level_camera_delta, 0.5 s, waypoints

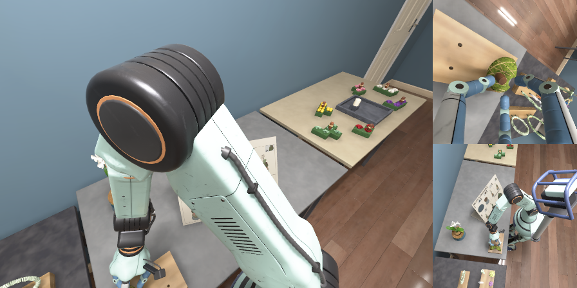R -238 645 109, -18 89 -41, -77 -39 -50, 40, tips 0 -28 146, 24 14 146, -24 14 147. Base. Camera 765, 0 68 73, 100 0 0

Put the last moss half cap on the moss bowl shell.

R496534492500500500492t500504499i496498499m504498499 B499500500
